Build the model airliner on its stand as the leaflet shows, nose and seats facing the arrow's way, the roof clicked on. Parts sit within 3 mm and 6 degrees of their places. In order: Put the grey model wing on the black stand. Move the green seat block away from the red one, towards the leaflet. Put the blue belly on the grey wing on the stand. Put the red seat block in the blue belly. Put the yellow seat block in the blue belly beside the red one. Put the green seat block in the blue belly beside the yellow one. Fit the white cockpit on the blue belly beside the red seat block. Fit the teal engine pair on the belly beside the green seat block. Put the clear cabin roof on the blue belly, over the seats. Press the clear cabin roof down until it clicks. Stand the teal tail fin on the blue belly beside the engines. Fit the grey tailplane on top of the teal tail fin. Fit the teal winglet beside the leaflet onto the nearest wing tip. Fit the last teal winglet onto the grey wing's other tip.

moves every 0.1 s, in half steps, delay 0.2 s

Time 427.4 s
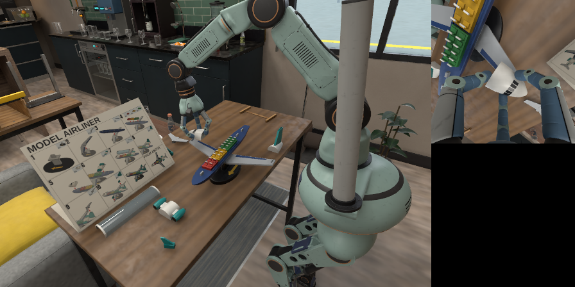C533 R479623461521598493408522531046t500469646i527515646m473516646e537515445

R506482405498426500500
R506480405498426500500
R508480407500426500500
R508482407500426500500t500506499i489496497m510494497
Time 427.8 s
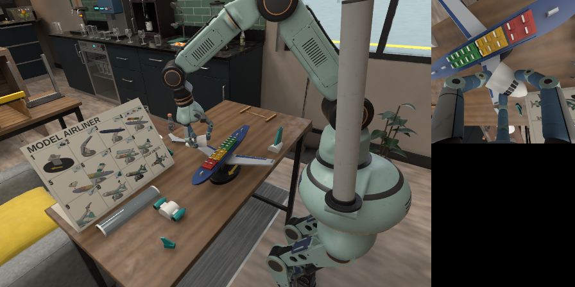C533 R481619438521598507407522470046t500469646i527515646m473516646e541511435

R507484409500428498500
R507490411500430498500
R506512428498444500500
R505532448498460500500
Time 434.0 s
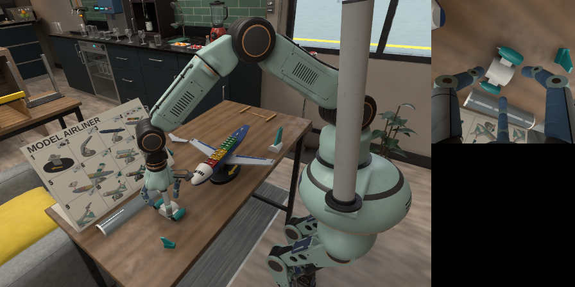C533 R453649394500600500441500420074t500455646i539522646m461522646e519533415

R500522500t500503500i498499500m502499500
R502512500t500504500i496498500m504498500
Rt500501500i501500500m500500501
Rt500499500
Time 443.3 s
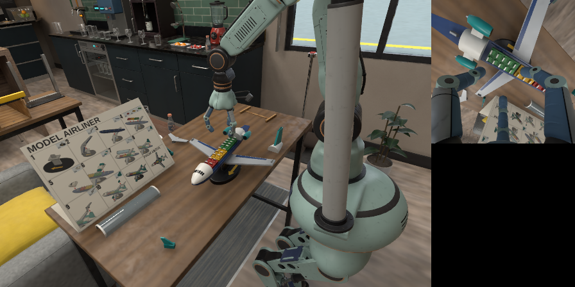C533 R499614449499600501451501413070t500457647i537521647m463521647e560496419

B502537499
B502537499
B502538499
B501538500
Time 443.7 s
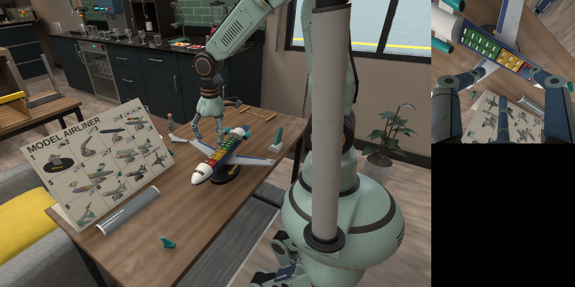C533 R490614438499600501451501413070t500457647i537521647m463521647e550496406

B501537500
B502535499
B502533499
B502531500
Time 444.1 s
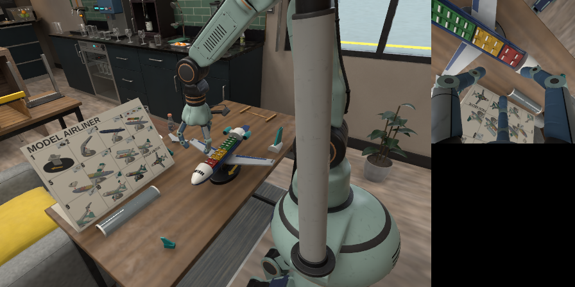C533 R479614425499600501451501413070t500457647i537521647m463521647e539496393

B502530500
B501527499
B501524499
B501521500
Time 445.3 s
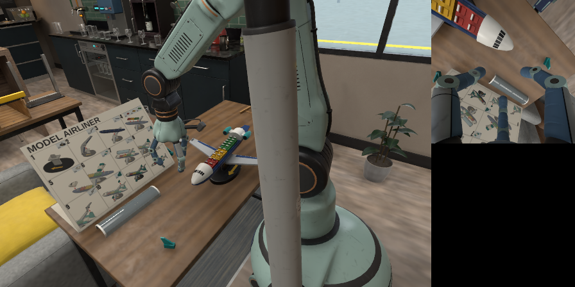C533 R464614406499600501451501413070t500457647i537521647m463521647e525496376

R466520498500520500500
R442532498498534500500
R424544497498546500500
R406554498498556500500
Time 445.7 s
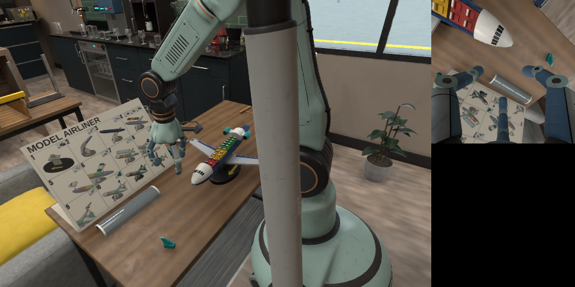C533 R459617406500600501442501418083t500450647i543525647m457525647e518498379

R398560496498560500500
R408562496498556500500
R428558496500544502500
R460550498500526502500
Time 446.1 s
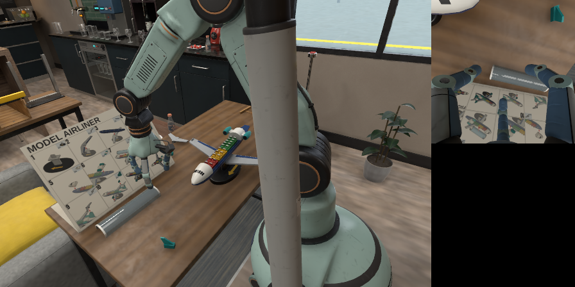C533 R438629405501600500414501449086t500449647i545525647m456525647e496509385

R486540499
R496522500500502502500
hold
hold
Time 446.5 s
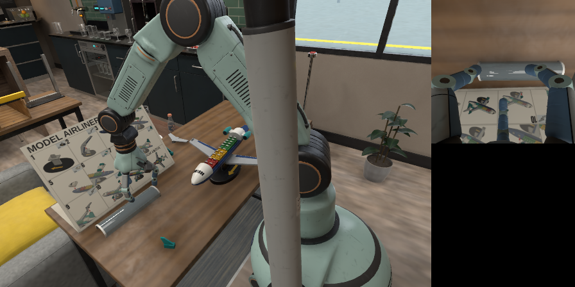C533 R431639404501600500407501464086t500449647i545525647m456525647e489515386

hold
hold
R500522500
R500544500500498500500
R498558500
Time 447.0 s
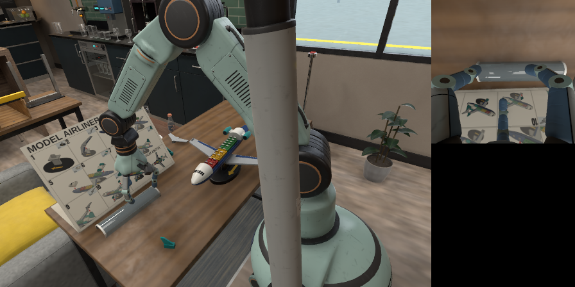C533 R431639404500600500407500464086t500449647i545525647m456525647e488515387

R498560500500498502500i499500500
R500550500t500504499i495497499m505497499
R500532500t500502500i498499500m502499500
R500516500t500504500i496498500m505497500
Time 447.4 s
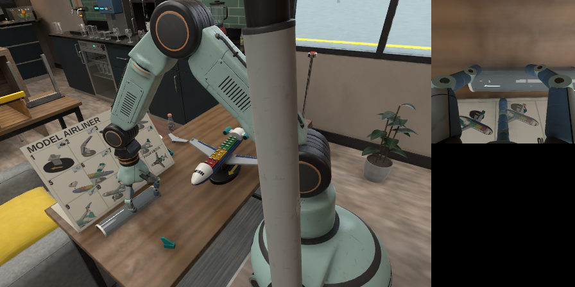C533 R430652404500600500407500463086t500449647i544525647m456525647e482522389

Rt500499500i501501500m499501500
Rt500499500
Rt500505500i496498500m504498500
Rt500510500
Rt500505500
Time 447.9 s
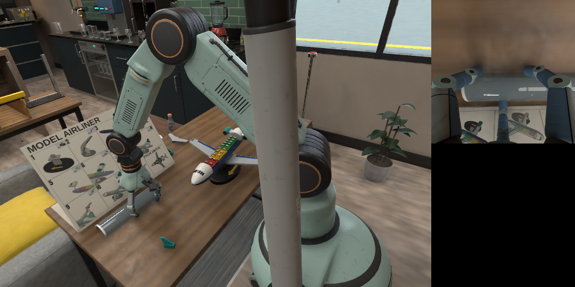C533 R430655404500600500407500463081t500451646i542524646m458524647e481523389

Rt500498500i496498500m499500500
Rt500497500i496498500m500499500
Ri495498500
Ri495498500
Ri495498500
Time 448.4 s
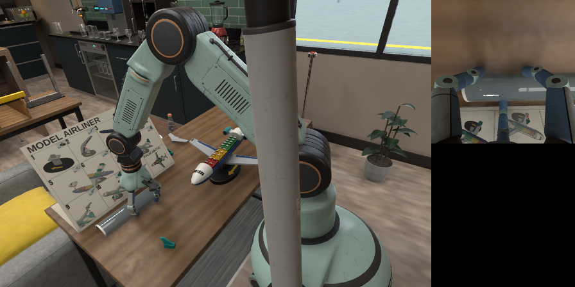C533 R430655404500600500407500463076t500454647i538522647m459524647e481523389

Rt500502500i498499500m503499500
Rt500506499i493497499m508497499
Rt500509499i489494498m512494498
hold
Rt500508499i489495498m513493498
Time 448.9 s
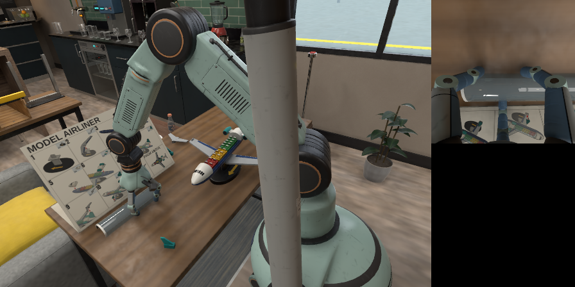C533 R430655404500600500407500463071t500457646i536520647m459523647e481523389

Ri490496498
hold
hold
R502480502
R508460508
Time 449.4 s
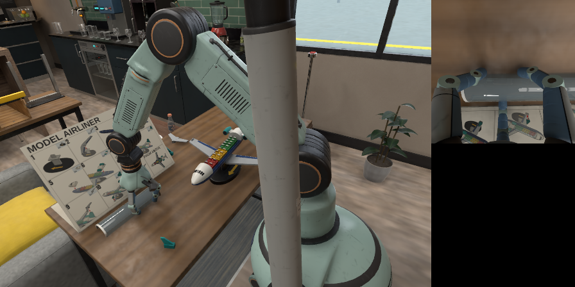C533 R430655404500600500407500463067t500459646i534517646m459523647e481523389

R528454528500498500500
R549454549500496500500
R568452568500496500500
R579452577500496500500
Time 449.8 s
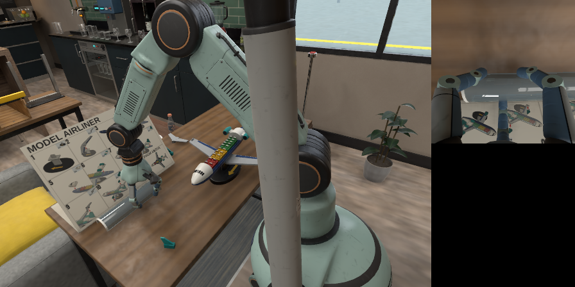C533 R436646410500600500408500462067t500460646i533516646m460523647e489516390

R585452579500494500500
R587452575502494498500
R592450569502496498500
R596450562502496498500
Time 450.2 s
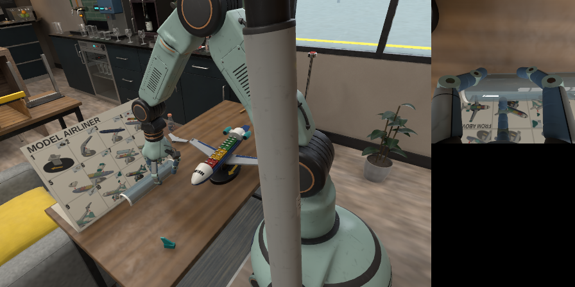C533 R454635427499600500409499458067t500460646i533516646m460523647e503508393

R601450554502494498500
R605452546500494498500
R606452538500494500500
R610452531502496498500
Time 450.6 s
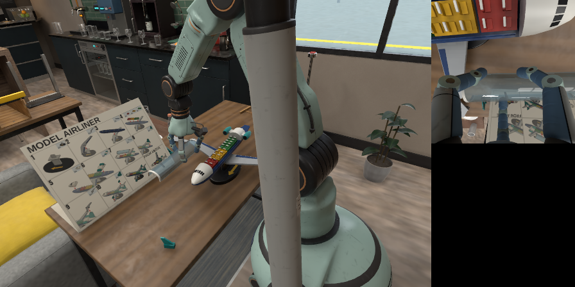C533 R476624440499600500411499454066t500460646i533516646m460523647e516502391

R608454528502496498500
R602462524500496498500
R579490517500496498500
R555518513
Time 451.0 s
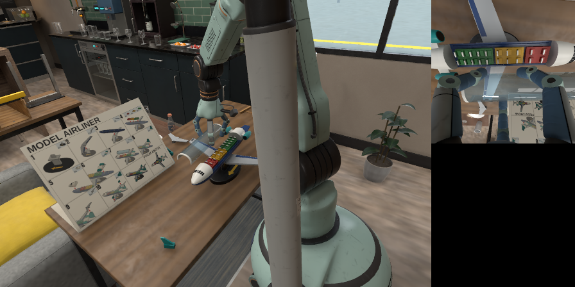C533 R497615445498600500412499452066t500460646i533516646m460523647e527497383

R531532508
R512536503
R502522502
R500508500
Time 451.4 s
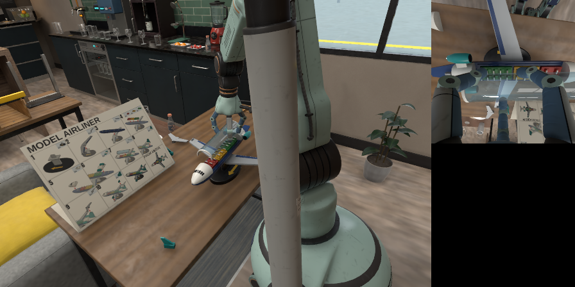C533 R507620448499600500413499451066t500460646i533516646m460523647e527498387

hold
hold
hold
R500500500500498500500
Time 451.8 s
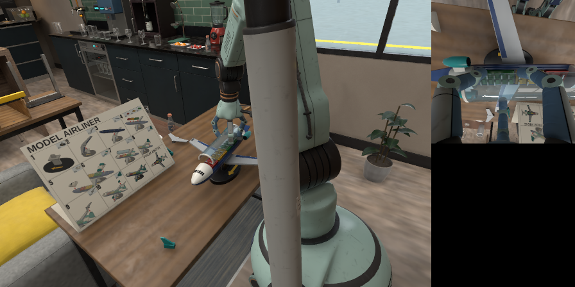C533 R507621448499600500413499451066t500460646i533516646m460523647e527498388

hold
hold
R498502500498502500500
R498504498
R498508498498500500500
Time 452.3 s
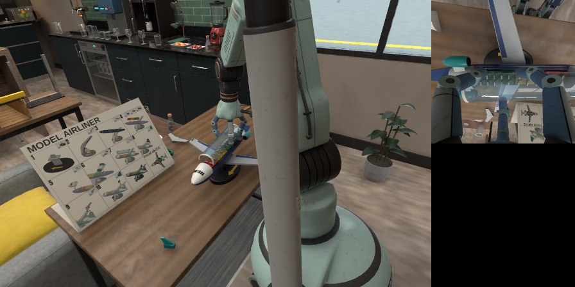C533 R507621448499600500413499450066t500460646i533516646m460523647e526498388

R500510500
R500512500
R500514500
R500516500
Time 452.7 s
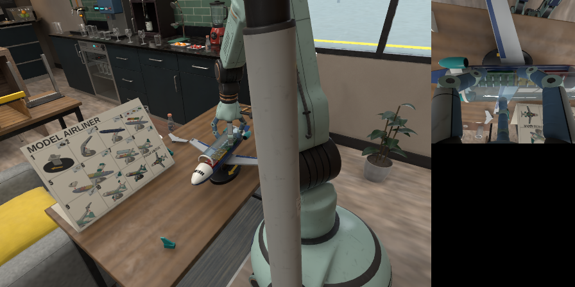C533 R507623448499600499413499450066t500460646i533516646m460523647e526499390

R500516500
R500514500
R500514500
R500514500
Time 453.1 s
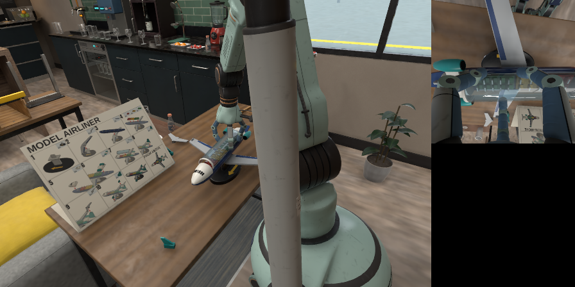C533 R507626448499600499413499450066t500460646i533516646m460523647e525500392

R500514500
R500508500
hold
hold
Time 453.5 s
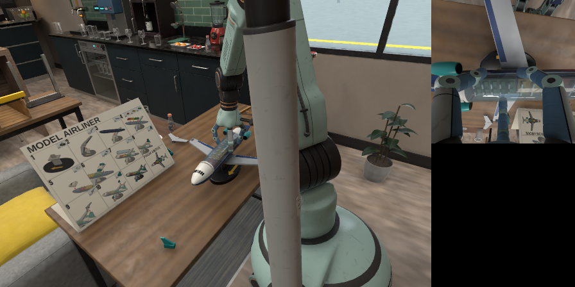C533 R507629448499600499413499450066t500460646i533516646m460523647e524501394

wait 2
Rt500504499i493499498m511494498
Rt500499500i500503500m506497499
Rt500493500i507507500m500501500
Rt500491500i509509500m498501500
Rt500491500i509509500m498501500
Rt500495500m498501500
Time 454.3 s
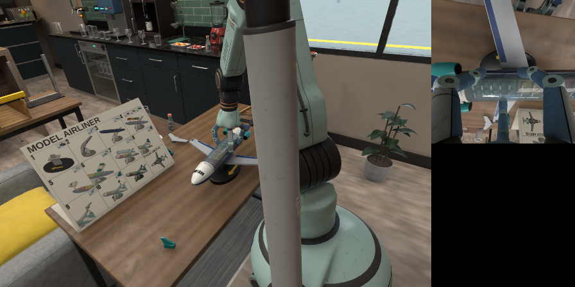C533 R507629448499600499413499450073t500456646i537519646m459524647e524501394

Rt500499500i502501500m499501500
hold
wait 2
R500484500
R496468500
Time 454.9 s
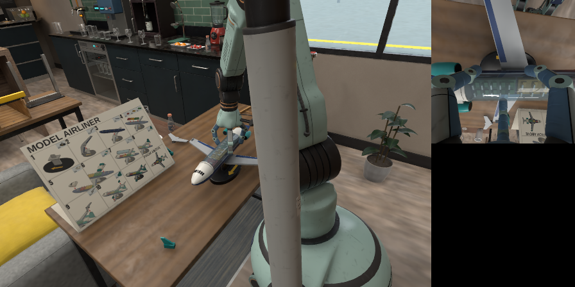C533 R507629448499600499413499450084t500450646i543525646m457525647e524501394

R482464501500500498500
R466472500
R454480501
R452488501502500500500
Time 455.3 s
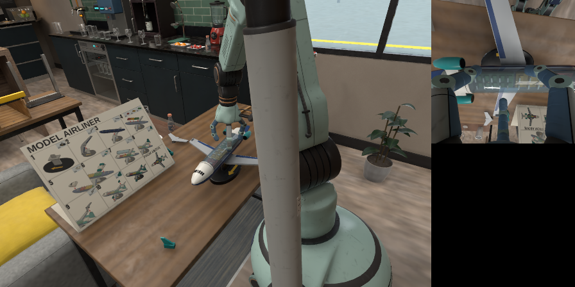C533 R503623448500600499413500450084t500450646i543525646m457525647e525499390

R468502502
R484512501
R494516500
R498516500
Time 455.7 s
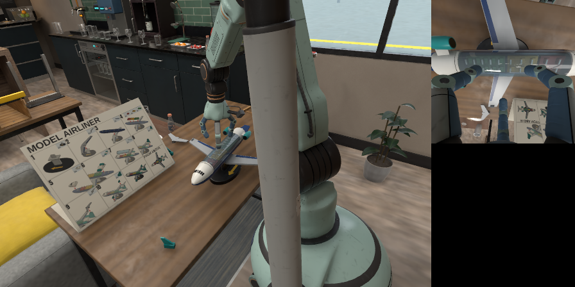C533 R496622448500600500413500450084t500450646i543525646m457525647e523500391

R500520500t500501500
R500524500i499501502
hold
R500522500t500502501
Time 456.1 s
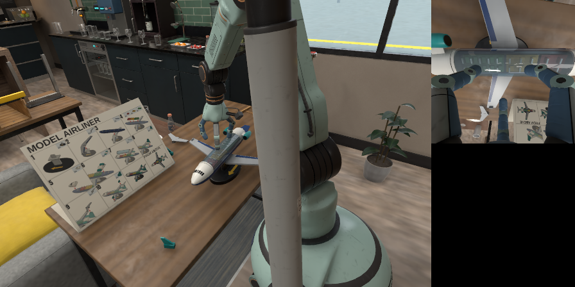C533 R496623448501600499413501450084t500449646i544524645m457525647e522500392

Ri499501503
Ri498501503
R500520500t500502501i498501503
R500504500t500503501i498501503
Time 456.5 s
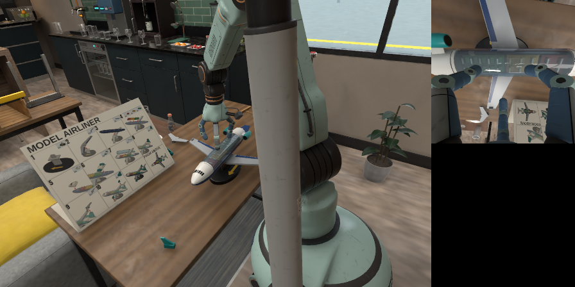C533 R496623448501600499413501450084t500450646i544524645m457525647e522500392

R504486502502502502500t500507500i493498502m505497500
R516466507502508502500t500512500i489495500m510494500
R533454516504518502500t500512500i490494499m510494500
R558470531502530500500t500512500i489493499m510494500
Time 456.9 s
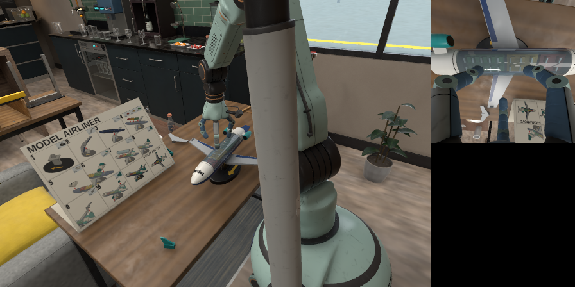C533 R498618449501600499411500454068t500459647i536522647m463521647e524499389

R577494541502542498500t500513500i489493500m511494500
R589508551502548496500t500508500i490493500m511494500
R599514554502552496500t500506500i495497500m505497500
R603516554500554496500t500504500i496498500m505497500
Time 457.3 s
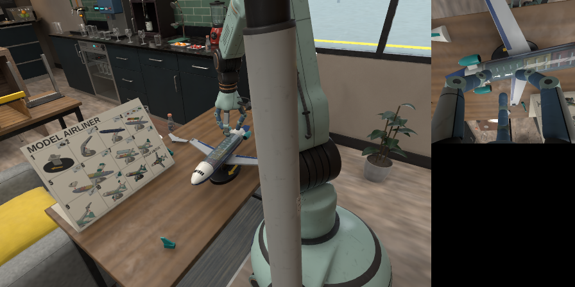C533 R513616457502600500402502480042t500472647i525515647m474515647e527499391

R604516556500554496500t500505498i496498498m504498498
R602516556500554494500t500501500i499499500m501499500
R602516556500554494500m501499500
R599516554500552496500i501500501
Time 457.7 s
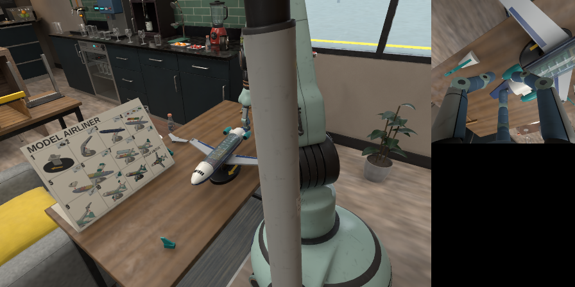C533 R535619470504600498402504521032t500477646i521512646m479513646e531503402

R593518550500550496500
R577524541500542496500
R558528531500530496500
R531532516500516498500
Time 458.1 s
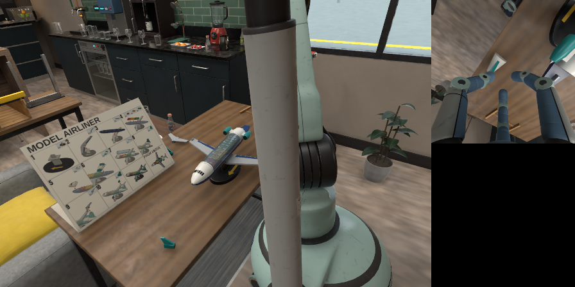C533 R555624481505600496416506555034t500475647i522512647m479512646e538509415

R510530507502506498500
R502518502
hold
R500502498500500500500
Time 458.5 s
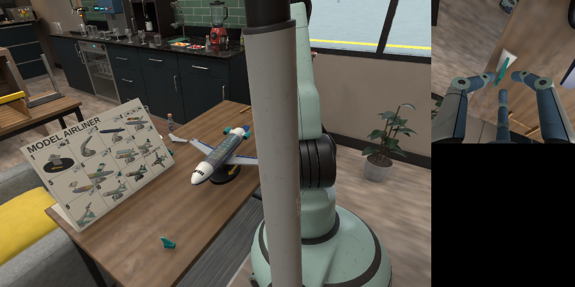C533 R559629483506600496421507561034t500475647i522512647m479512646e540512420

hold
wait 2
R496514496
R494532494
R494550496
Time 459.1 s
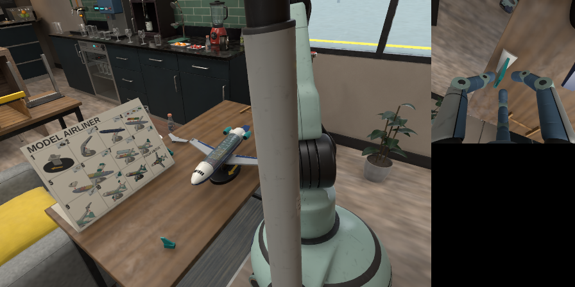C533 R559631482506600496421507561034t500475647i522512647m479512646e540512420

R498560498
R500560500
R500548500t500501500i499500500
R500534500t500505498i494497497m505497498
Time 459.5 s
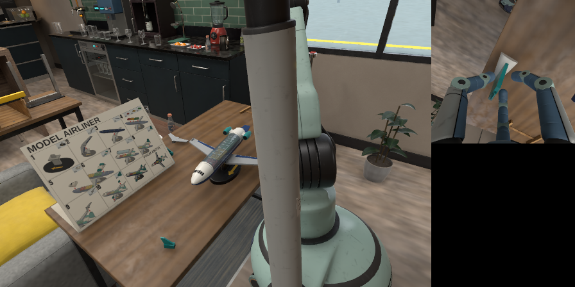C533 R558643482506600495421507561034t500475647i522512647m479512646e541517426

R500522500t500503500i497499500m502499500
R500512500t500505498i494497498m505497498
Rt500499501i502501501m499501501
Ri501500501m499501501
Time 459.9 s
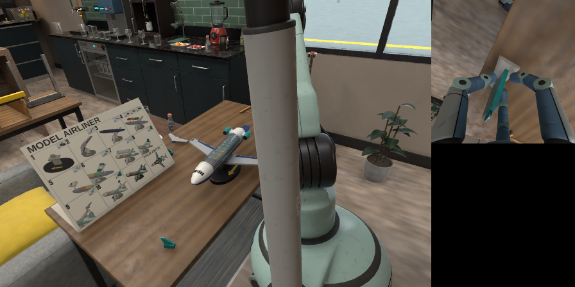C533 R558648482506600495421507561027t500479646i518511646m481511646e541520429

Rt500503501i498498501m502499501
hold
Rt500505500i495497500m504498500
Rt500505500i495498500m504498500
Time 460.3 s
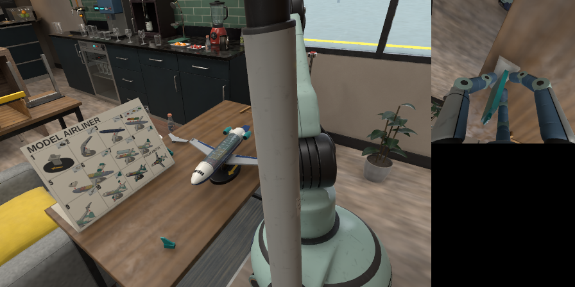C533 R558648482506600496421507561021t500482647i516509647m484510646e541520429

Rt500505500i495498500m504498500
Rt500505500i495497500m504497500
Rt500501500i498498500m504497500
Ri500499500m504497500
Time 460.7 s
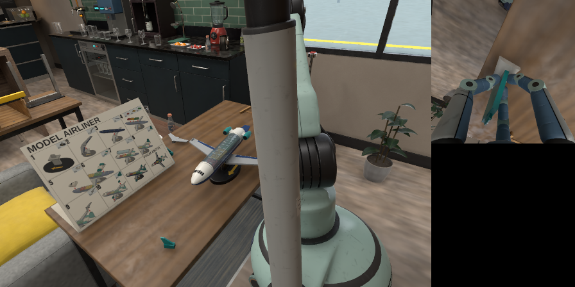C533 R558648482506600496421507561013t500486647i512508647m487508647e541520429

Rt500500499m505497499
Rm505496499
Rt500503499i498498499m502498499
Rt500508497i491495495m506496496
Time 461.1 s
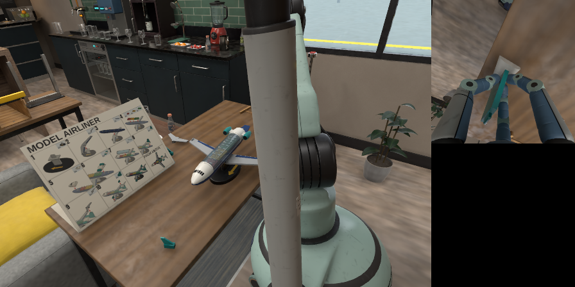C533 R558648482506600496421507561011t500485647i512507647m491506647e541520429

Rt500513494i486492492m511493492
Rt500515492i484490490m515490489
Rt500514493
Rm513490491
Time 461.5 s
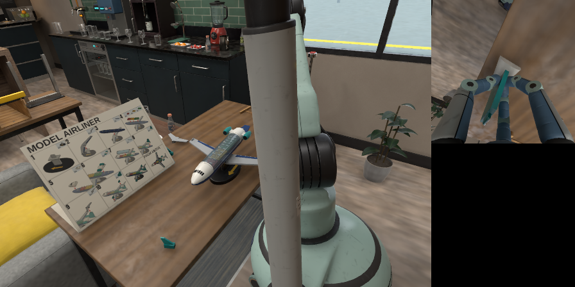C533 R558648482506600496421507561004t500487647i506506645m494506645e541520429

hold
hold
R500480500
R500458500
R498434500
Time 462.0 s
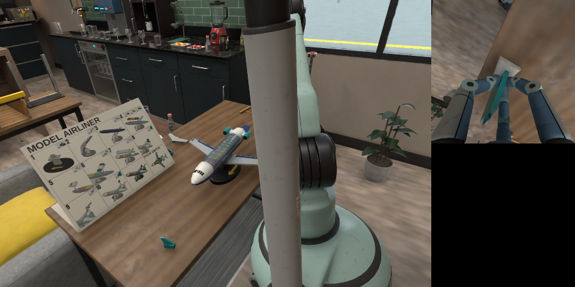C533 R558647482506600496421507561004t500487647i506506645m494506645e541519428

R494416500
R482412501500498500500
R466414502500496500500
R436428504498492498500
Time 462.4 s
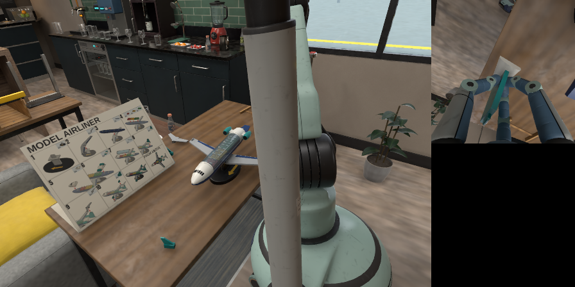C533 R555627482506600496420507560004t500487647i506506645m494506645e539512419

R410442507498490498500
R394458508498488498500
R390474509498488500500
R408490506498490500500
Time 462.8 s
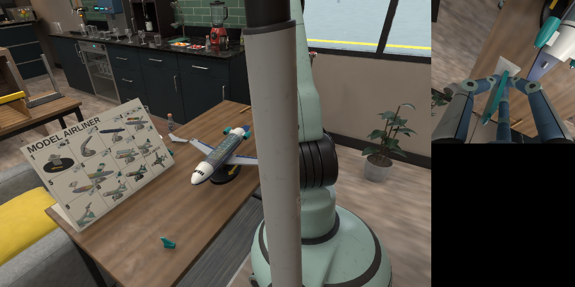C533 R538616483508600496416509554004t500487647i506506645m494506645e532508412

R430502506500492500500t500514493i489490492m512490492
R460518502
R484526501500498502500
R496518500
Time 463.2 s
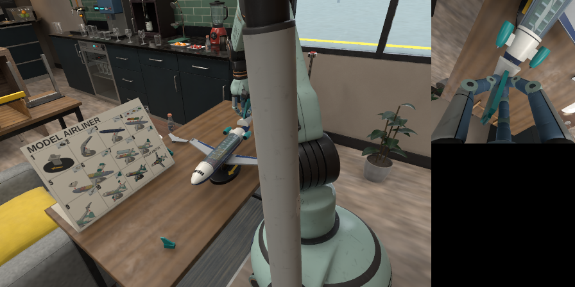C533 R523617484509600496414510549004t500487647i506506645m494506645e526509413

hold
hold
hold
hold
hold
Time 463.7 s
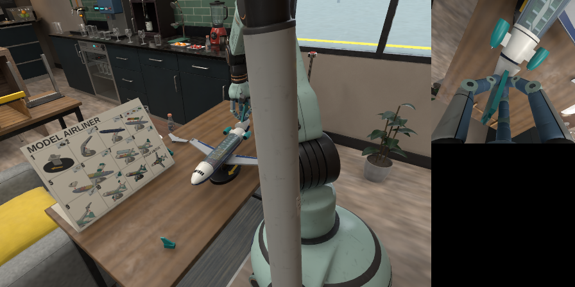C533 R522619484508600496413509549004t500487647i506506645m494506645e526510414

hold
R500504496502500500500
R500508492502502500500
R500506492502502500500
R500504496
R500506498i489489492m511489492
